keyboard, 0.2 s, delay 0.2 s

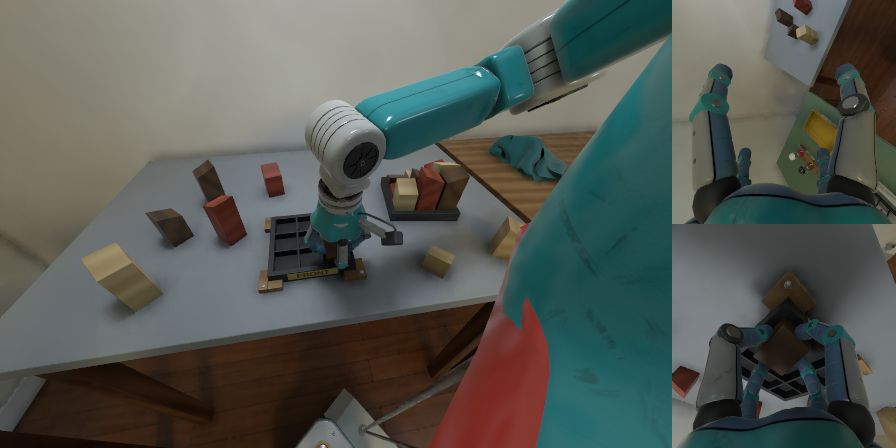R 1 312 271, -4 99 16, -99 -1 -17, 35, tips 0 -24 122, 25 0 122, 0 24 122, -25 0 122. L -416 -41 -241, -8 52 85, 92 36 -13, 126, tips 0 73 123, 73 0 123, 0 -73 123, -73 0 123. Base. Head -46 43. Camera 352, 0 68 73, 100 0 0

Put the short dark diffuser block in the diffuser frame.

R> a1 f2 s2 x15
